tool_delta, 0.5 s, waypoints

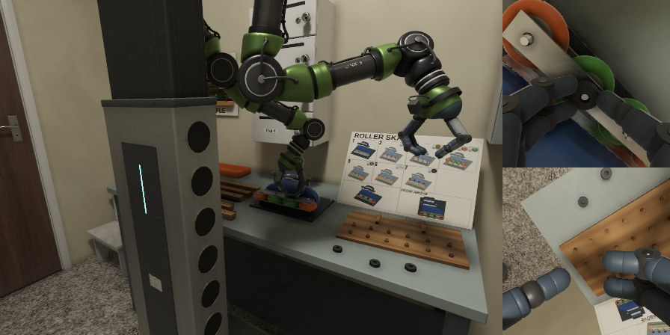R 397 147 600, 0 100 0, -52 0 85, 24, tips 0 -21 129, 12 20 131, -12 20 131. L 132 342 911, 1 100 -1, -99 1 -10, 15, tips 0 17 145, 12 -16 146, -12 -15 146. Base. Camera 426, -1 26 97, 100 3 0

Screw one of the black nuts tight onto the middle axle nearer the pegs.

R500500500500500500499t500499500i500500501m500501500 L500499500498500654485t500490497i500505499m500506498 B500500500
